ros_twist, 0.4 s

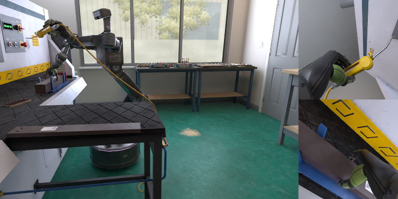R 502 -179 81, 1 2 -100, 95 -30 0, 74, tips 18 3 125, 25 93 125, 7 91 125, -10 43 56, -22 41 51. L 528 347 470, 73 68 -9, -34 24 -91, 30, tips 15 -20 126, 21 -65 127, 4 -65 125, -12 -65 122, -27 -60 109. Base. Camera 637 1780 359, -49 -83 -26, -86 51 0

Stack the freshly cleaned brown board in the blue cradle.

right_twist: {linear: {x: 0.000, y: -0.001, z: 0.000}, angular: {x: 0.00, y: 0.00, z: 0.00}}
right_gripper: {position: 0.092}
right_thumb: {thumb_x: -0.005, thumb_y: -0.024, thumb_z: 0.000}
right_index: {index_x: -0.002, index_y: 0.016, index_z: 0.000}
right_middle: {middle_x: 0.001, middle_y: 0.021, middle_z: 0.000}
right_ring: {ring_x: 0.000, ring_y: -0.008, ring_z: 0.010}
right_little: {little_x: -0.002, little_y: -0.001, little_z: 0.006}
left_twist: {linear: {x: 0.001, y: -0.001, z: 0.000}, angular: {x: 0.00, y: 0.00, z: 0.00}}
left_gripper: {position: 0.016}
left_thumb: {thumb_x: 0.003, thumb_y: 0.001, thumb_z: -0.002}
left_index: {index_x: 0.000, index_y: 0.000, index_z: 0.000}
left_middle: {middle_x: 0.000, middle_y: 0.000, middle_z: 0.000}
left_ring: {ring_x: 0.000, ring_y: 0.000, ring_z: 0.000}
left_little: {little_x: 0.000, little_y: 0.000, little_z: 0.000}
cmd_vel: {linear: {x: 0.000, y: 0.000}, angular: {z: -0.003}}
